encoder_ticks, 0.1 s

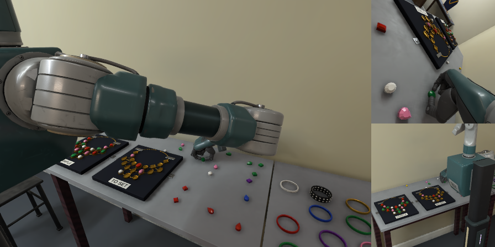R joints 65 46 -88 72 119 -54 -101, 569 -162 3, 24 6 -97, -24 97 0, 7, tips 17 30 107, 18 59 109, 7 44 74, -10 40 66, -21 39 59. Torso joints 721. Base. Camera -107 -435 491, 82 43 -39, 45 -89 -3
2785,2567,1046,2870,3400,1438,902,7,17,30,107,18,59,109,7,44,74,-10,40,66,-21,39,59,721,0,0,2048

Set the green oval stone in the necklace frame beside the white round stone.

2784,2567,1046,2869,3400,1438,901,0,18,34,104,19,54,105,7,44,72,-10,40,64,-21,39,57,721,0,0,2048
